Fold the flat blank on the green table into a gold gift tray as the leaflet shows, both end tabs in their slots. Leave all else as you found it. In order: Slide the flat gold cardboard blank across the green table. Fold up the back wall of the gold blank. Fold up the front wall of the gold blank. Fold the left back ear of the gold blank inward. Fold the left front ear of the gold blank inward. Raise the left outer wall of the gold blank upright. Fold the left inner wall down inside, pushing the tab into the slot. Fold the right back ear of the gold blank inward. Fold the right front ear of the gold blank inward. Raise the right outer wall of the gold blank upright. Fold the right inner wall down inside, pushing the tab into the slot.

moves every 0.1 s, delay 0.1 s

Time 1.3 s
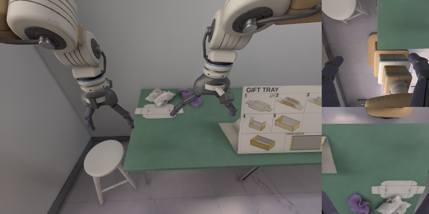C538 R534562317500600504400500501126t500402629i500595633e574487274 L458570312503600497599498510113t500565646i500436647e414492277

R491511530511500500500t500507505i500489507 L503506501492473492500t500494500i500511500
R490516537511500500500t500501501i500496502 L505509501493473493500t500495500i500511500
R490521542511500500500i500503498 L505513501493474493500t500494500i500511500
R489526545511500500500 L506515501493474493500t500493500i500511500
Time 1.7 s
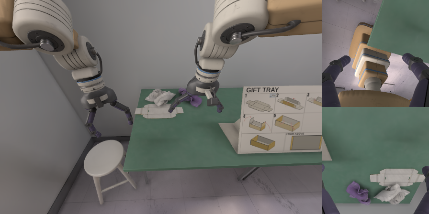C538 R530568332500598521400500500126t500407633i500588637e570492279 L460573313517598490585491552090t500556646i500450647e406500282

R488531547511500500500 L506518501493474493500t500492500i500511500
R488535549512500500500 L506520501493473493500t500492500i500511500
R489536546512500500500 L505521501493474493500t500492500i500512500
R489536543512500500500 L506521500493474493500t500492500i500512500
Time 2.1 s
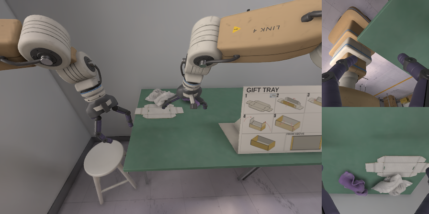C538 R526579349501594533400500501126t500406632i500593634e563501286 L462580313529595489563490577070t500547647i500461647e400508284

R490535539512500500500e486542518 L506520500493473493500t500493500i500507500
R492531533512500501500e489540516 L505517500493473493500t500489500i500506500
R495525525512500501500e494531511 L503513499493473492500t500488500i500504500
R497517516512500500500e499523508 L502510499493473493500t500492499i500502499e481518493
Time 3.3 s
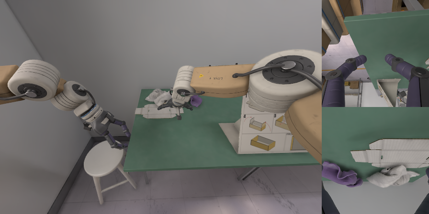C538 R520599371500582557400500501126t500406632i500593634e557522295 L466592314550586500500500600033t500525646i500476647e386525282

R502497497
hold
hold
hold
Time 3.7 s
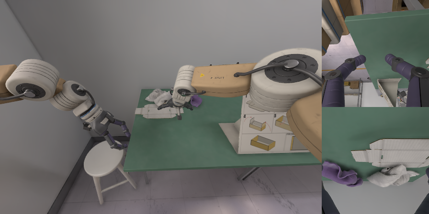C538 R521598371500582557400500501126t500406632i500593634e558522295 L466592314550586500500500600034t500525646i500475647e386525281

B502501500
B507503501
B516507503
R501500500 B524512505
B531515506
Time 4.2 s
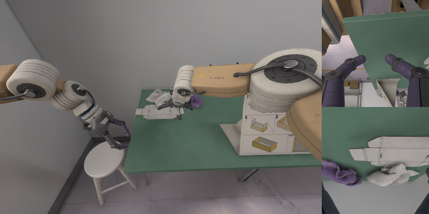C538 R520598372500582558400500501126t500406632i500593634e557522296 L465592314550587500500500600034t500525646i500475647e385525283

B536518507
B540519507
B539519507
B537518507
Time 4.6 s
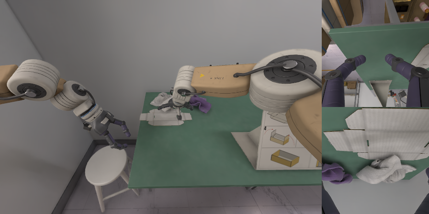C538 R521598371500582557400500501126t500406632i500593634e557522297 L466592314550586500500500600034t500525646i500475647e385525283

B533516506
R501498498 B527513505
B519509503
B510505502
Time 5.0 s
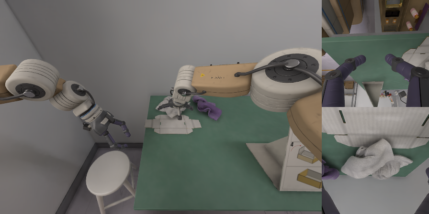C538 R521598371500582557400500501126t500406632i500593634e558522295 L466592313550586500500500600034t500525646i500475647e385524281

hold
hold
hold
hold
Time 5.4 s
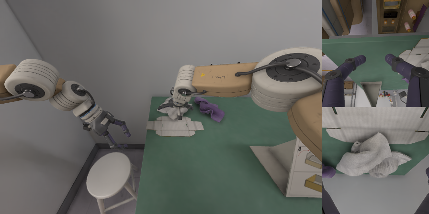C538 R521598371500582558400500501126t500406632i500593634e558522295 L466591313550586500501500600034t500525646i500475647e386525281

hold
hold
hold
R500515507
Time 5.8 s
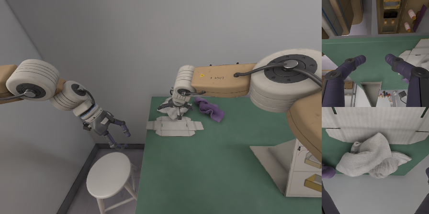C538 R521598371500582557400500501126t500406632i500593634e558522295 L466592314550586500500500600034t500525646i500475647e386525281

R499531515e488539506
R499537516e486546506
R500531511e488539501
R500521505
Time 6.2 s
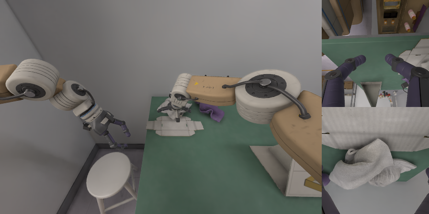C538 R520608376500582557400500501126t500406632i500593634e554533297 L466592314550586500500500600034t500525646i500475647e386525281

R501515500
R502510498
R501507498
R501503498
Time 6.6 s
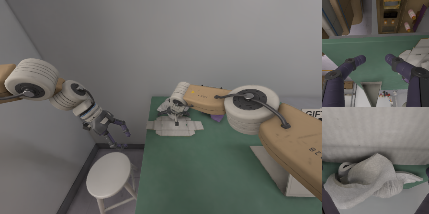C538 R520616378500582557400500501126t500406632i500593634e552540297 L466591314550586500500500600034t500525646i500475647e386524281

hold
hold
Ri500501500 B497500500
Rt500501501 B486500500
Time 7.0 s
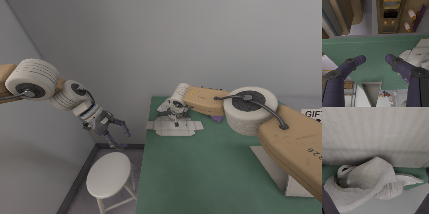C538 R520617378500582558400500501126t500405632i500594634e552541297 L466591314550586500500500600034t500525646i500475647e386525282

Ri500501500 B471499500
B458499500
Rt500503502i500496502 B447499500
Rt500506504i500491506 B440499500
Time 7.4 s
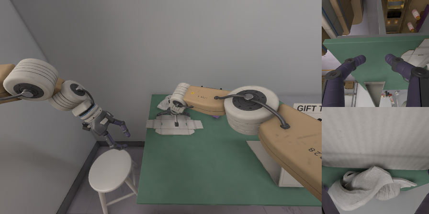C539 R520617377500582557400500501126t500404632i500596632e552540296 L466591313550586500500500600034t500525646i500475647e385524280

Rt500509505i500486508 B438499500
Rt500507504i500490506 B442499500
Rt500502502i500495503 B448499500
Rt500499500i500499500 B461499501
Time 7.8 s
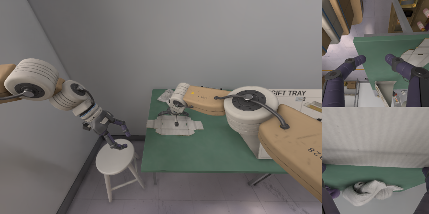C538 R520616379500581558400500501126t500410635i500588637e552541297 L466591314550586500501500600034t500525646i500475647e386525282

Rt500498499i500501499 B475499501
Ri500502499
Rt500499499i500502499
Ri500502499
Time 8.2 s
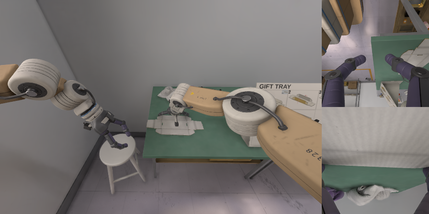C538 R520616379500581558400500501126t500408634i500590636e552541298 L466592315550586500500500600034t500525646i500475647e386525283

Rt500499500i500502499
hold
hold
hold
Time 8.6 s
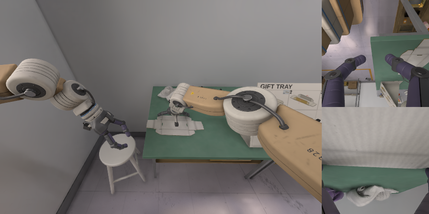C538 R520616378500582558400500501126t500405633i500593634e552541297 L466591314550586500500500600034t500525646i500475647e386525282

R503499493499501501500
R504499488498501501500
R501498481497501501500t500501500
R497498474495500501500
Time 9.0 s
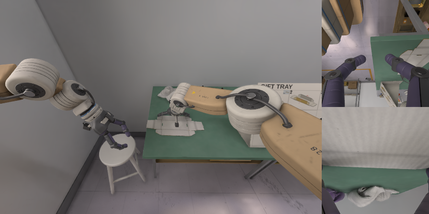C538 R520616375501583556400499502126t500405633i500594634e555539298 L466591314550586500500500600034t500525646i500475647e386524281

R494499469493500501500
R493499466492500500500
R492499466492500500500t500503502i500497502
R492499465492499501500t500504503i500495503
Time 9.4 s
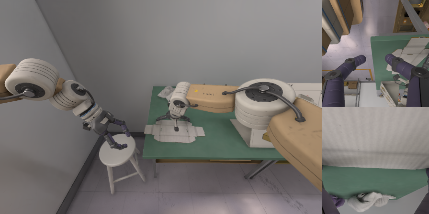C538 R518616365500587550400499502126t500405632i500594634e557536298 L466591314550586500501500600034t500525646i500475647e385524281

R493499465491499501500i500494503
R493499465491499500500t500503502i500496502
R492500465491500500500t500501500i500499500e497496499
R492500465492500500500i500501499e497496499
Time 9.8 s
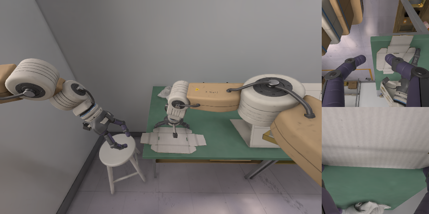C538 R514616349500592538400499500126t500408634i500589636e559533298 L466591314550586500500500600034t500525646i500475647e386525281

R491500466492500501500i500502499e497497499
R492500469492499500500t500499500i500502499
R495499476494499500500
R497498483496500500500e497497499
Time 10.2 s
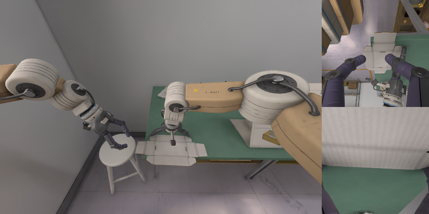C538 R511616338499596530400499500126t500406633i500592635e558532298 L466591314550586500500500600034t500525646i500475647e386525281

R499496492e497492498
R500491497i500501500e498491498
R501480499t500499500i500502499e498483496
R501472499t500499499e499477494
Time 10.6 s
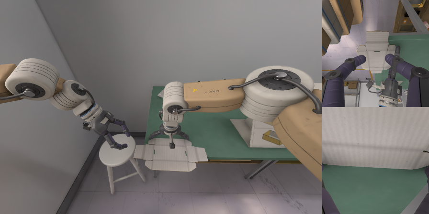C538 R510615333499596526400499500126t500406633i500592635e557529297 L466591314550586500500500600034t500525646i500475647e386524281

R501478499e499482495
Re499494498
hold
hold
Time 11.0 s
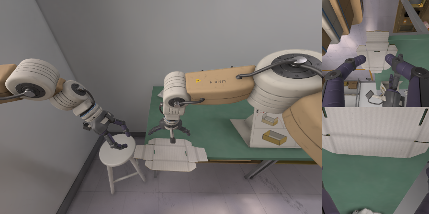C538 R510608333499596526400499500126t500405632i500594634e557522295 L466591314550586500501500600034t500525646i500475647e386525282

hold
hold
R506493488493488504500t500512509i500489508 L502501500
R511487478486476507500 L503503501500501500500
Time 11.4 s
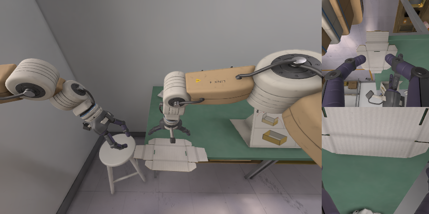C538 R510608333499597525400499499126t500405632i500594634e557522295 L466591314550586500500500600034t500525646i500475647e386524282

R515484475484471509500t500512509 L507505501
R513484476485472509500t500512507i500485507 L508505501500502500500
R510485479488473508500t500511505i500485506 L509506500
R507487483490474508500t500510503i500487504e515494497 L511507500
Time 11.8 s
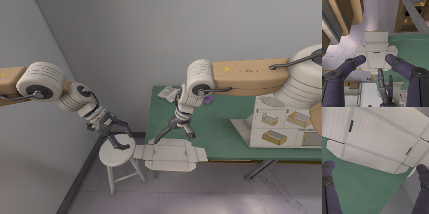C538 R514602323482598501409484463126t500422644i500578644e572520296 L468594315550586499503500600034t500525646i500475647e387526283

R506490487493475509500t500506501i500489502 L513508500
R505492492495476509500t500504500i500487500 L515508500
R504495496498477509500t500503500i500488500 L523509499
R502497498500478510500t500509500i500489500 L532510498
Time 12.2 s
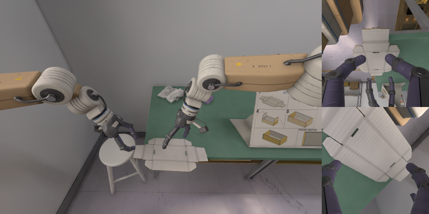C538 R516598318472595483433469433111t500432646i500559647e578518295 L475598315550586498503500600034t500525646i500475647e393528288

R500498499502479510500t500510500i500488500 L543511497
R499498500503480510500t500509500i500488500 L548512497
R498498502505481511500t500508500i500495500 L548514497
R498499503506482511500t500507500i500496500 L542514497501500500500e540507513
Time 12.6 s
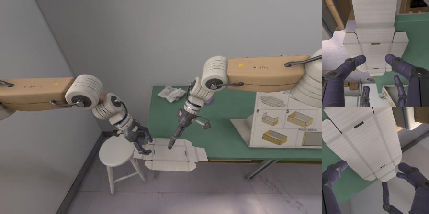C538 R515597318466591478457464417089t500442646i500548647e580519295 L491603315550587498503500600034t500525646i500475647e404530294

R496499504507483512500t500508500 L531516497
R494498506509484513500t500508500 L520517498
R493499509511485514500t500504500i500488499 L510516499
R493499510511487513500i500499500 L503511499
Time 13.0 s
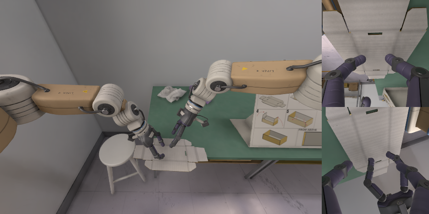C538 R513597321455587478485468406077t500452646i500545647e583521295 L503610314550587498503500600034t500525646i500475647e416534298

R495499507508491509500t500502500 L499506499500500500500
hold
hold
hold
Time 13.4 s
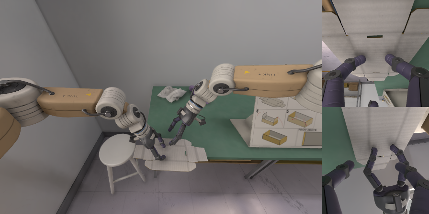C538 R511597324449583480498476403073t500454646i500544647e586523295 L503612314550586498503500600034t500525646i500475646e417536299

hold
R499499499
R498499499
Lt500501501
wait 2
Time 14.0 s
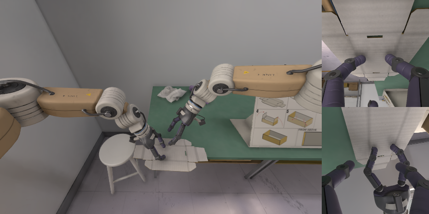C538 R511597324449583480498476403073t500454646i500544647e585523295 L503612314550586499503500600034t500525646i500475646e417536299

R500503499 L500500497505500501500
R500508501 L501500496511500501500
R500513503 L500500496515500500500i500499501
R500514504 L500499496517500500500
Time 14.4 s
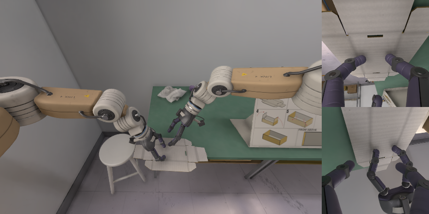C538 R511601325449583480498476403073t500454646i500544647e584525296 L503612314550586509503487599034t500526647i500476646e416535299

R500513503 L500499496516500500500
R500513501 L500500496515500500500
R500511495 L500501497511500500500
R500509490 Lt500500499
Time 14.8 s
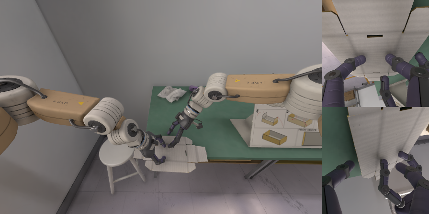C538 R511606326449583480498476403073t500454646i500544647e583528297 L503611313550583525503469595034t500526647i500476646e417535299

R500506488 L500502501500500501500
R500505489 L500503502496500501500i500498502
R500502493 L500504503491500500500
R500501495500500500500 L499505504487499500500
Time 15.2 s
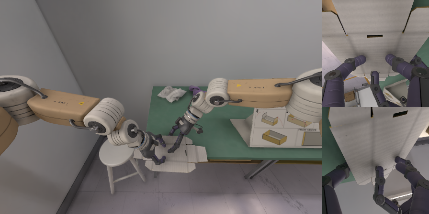C538 R511609322449584481498476403076t500452646i500544647e586530297 L503611313550584521504474596034t500526646i500475646e416535299

R500500496502500500500 L499505504485499501500
R499499496503500499500t500504500 L499506504485500501500t500500501
R499497494504500499500t500506500 L499506503486500501500
R499496493506500499500 L499506501489499500500
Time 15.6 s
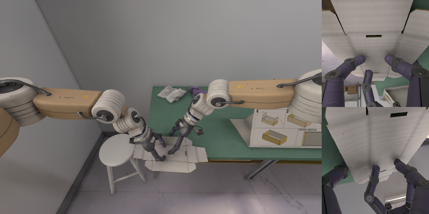C538 R510610321449584483497479402078t500450646i500544647e587530297 L503612314550586505504492600034t500524645i500474647e417536299

R500494491508500500500t500508499 Lt500502501
R499493490508500500500e508491496 L499505499498500501500
R500494493505499500500t500508499
R500496496t500506500 Lt500503501
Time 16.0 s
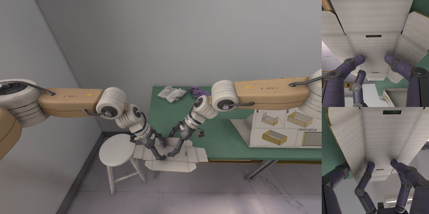C538 R510608319449586492497488401074t500454646i500544647e590528295 L503612314550586499504500600034t500524646i500474647e417537299

R500498499501500500500
R500498499
Li500500501
R500496498501500500500 Lt500504501i500501500
